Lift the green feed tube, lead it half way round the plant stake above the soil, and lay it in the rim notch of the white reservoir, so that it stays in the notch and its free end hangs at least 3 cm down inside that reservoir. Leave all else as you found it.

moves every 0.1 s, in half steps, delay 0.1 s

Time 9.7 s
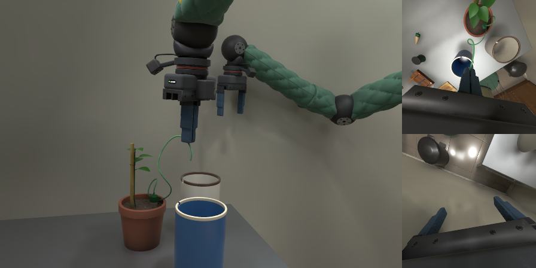C510 R530528525500600500436500423110e644521555 L498529409499600500559501581001e540411306

L504496498500500498500
L504496500
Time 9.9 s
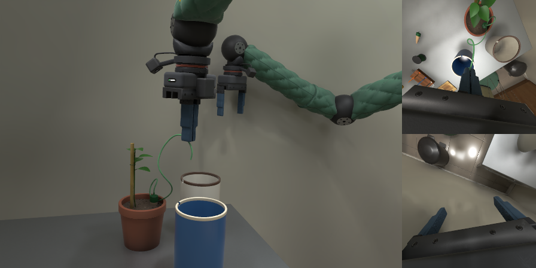C510 R530528525500600500436500423110e644521555 L498529409499600499559501581001e540410306

hold
hold
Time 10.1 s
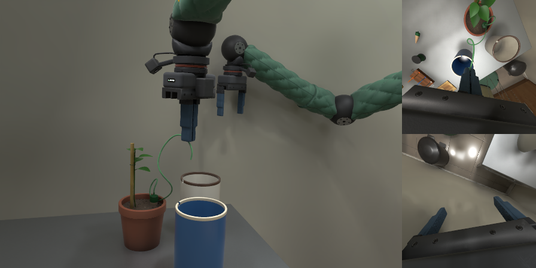C510 R530528525500600500436500423110e644521555 L498529409500600500559500581001e540411306

L484480482500496502500
L460462464500490502500
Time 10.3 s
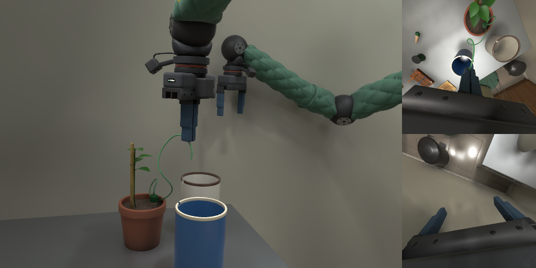C510 R530528525500600500436500423110e644521555 L498529408500600500559500581001e540411306

L442446450500486500500
L428438446500484500500e510502484
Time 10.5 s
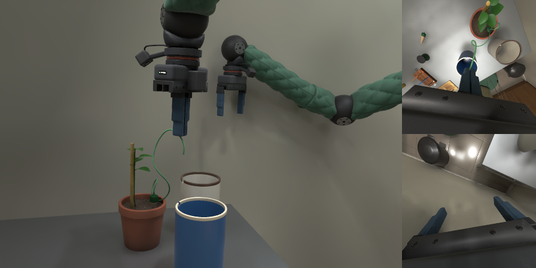C510 R530528525500600500436500423110e644521555 L494526405499600500556501583001e542412302

L416440454500484500500e500492504
L408446469498482502500e484484532
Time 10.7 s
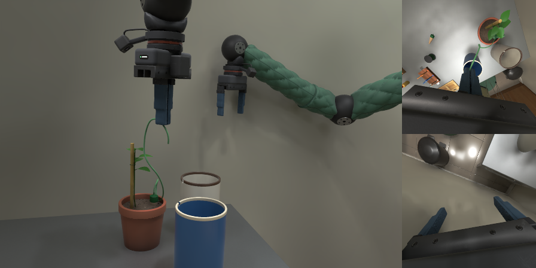C510 R530528525500600500436500423110e644521555 L484518398500600500550500586001e545413298

L400458491498480502500e468476560
L396468513498480500500e454474586
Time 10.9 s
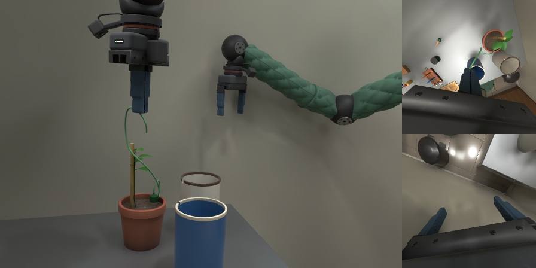C510 R530528525500600500436500423110e644521556 L474513396500600500544500590001e545412299

L398478533500480500500e443476606
L404484549500478502500e439482620
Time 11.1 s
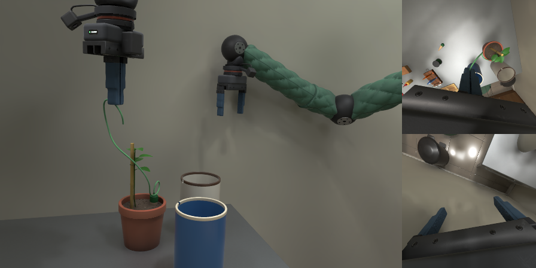C510 R530528525500600500436500423110e644521556 L462511398500600499537500593001e541409306

L418492566500478502500e441488628
L434498582500476502500e441496636
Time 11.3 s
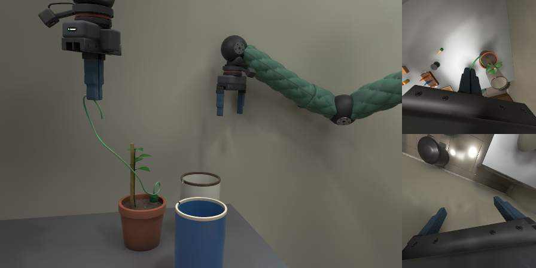C510 R530528525500600500436500423110e644521555 L451510403500600499530501596001e536406316

L453506596500476502500e445502638
L469512606500476502500e451508638
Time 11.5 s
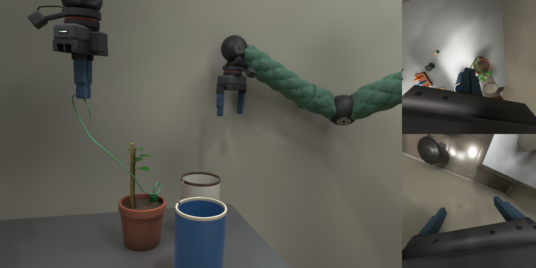C510 R530528525500600500436500423110e644521556 L444510412500600499521501598001e532405328

L489520608500476502500e459516628
L507526612502474502500e465518624
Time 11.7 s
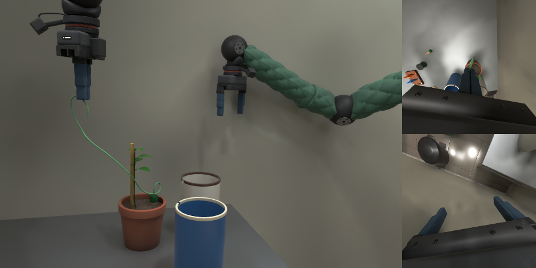C510 R530528525500600500436500423110e644521556 L441512424500600499512501599001e528404340

L527530604502476502500e473514610
L545534600500476502500
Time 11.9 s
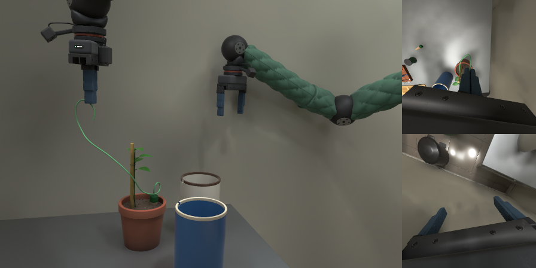C510 R530528525500600500436500423110e644521556 L442516435500600499503501600001e525404351

L562534588500478502500
L576536578500478500500
